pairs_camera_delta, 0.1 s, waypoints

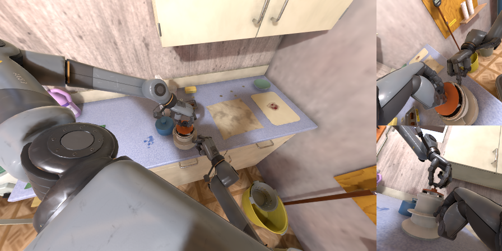R 37 86 656, -58 -14 80, -7 -97 -22, 0, tips 24 44 81, 24 49 124, 6 44 75, -13 40 67. L -14 -8 602, -1 59 81, -100 7 -6, 19, tips 17 -27 124, 25 -61 125, 6 -65 124, -14 -43 56. Base. Head 30 54. Camera 644, 0 -59 -81

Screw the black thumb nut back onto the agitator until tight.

R: position x=+0 y=+0 z=+1 rotation rx=-0.4 ry=+0.2 rz=-0.1 thumb thumb_x=+0 thumb_y=+0 thumb_z=+0 index index_x=+0 index_y=-2 index_z=-1 middle middle_x=+0 middle_y=-1 middle_z=+0 ring ring_x=+0 ring_y=-1 ring_z=+0 | L: position x=+0 y=+1 z=+2 rotation rx=-0.1 ry=+0.4 rz=-0.3 grip=-14 thumb thumb_x=+1 thumb_y=-18 thumb_z=-5 index index_x=-1 index_y=+9 index_z=-3 middle middle_x=+0 middle_y=+7 middle_z=-2 ring ring_x=+0 ring_y=+0 ring_z=+0 | base forward=-1 left=+0 turn_left=+0.0 | head pan=-0.4 tilt=-0.1
